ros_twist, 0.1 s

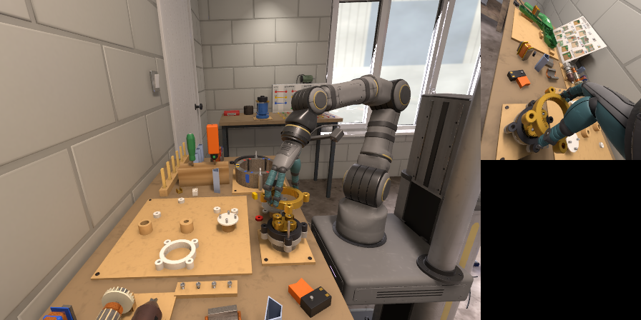R 319 141 136, 0 0 -100, 71 70 0, 74, tips 13 -5 105, 20 83 106, 5 81 105. Base. Camera 418 614 383, -1 -94 -33, -100 2 -3

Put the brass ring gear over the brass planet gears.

twist: {linear: {x: 0.000, y: -0.002, z: -0.005}, angular: {x: 0.00, y: 0.00, z: 0.00}}
gripper: {position: 0.059}
thumb: {thumb_x: 0.000, thumb_y: 0.000, thumb_z: 0.000}
index: {index_x: 0.000, index_y: 0.000, index_z: 0.000}
middle: {middle_x: 0.000, middle_y: 0.000, middle_z: 0.000}
cmd_vel: {linear: {x: 0.000, y: 0.000}, angular: {z: 0.00}}
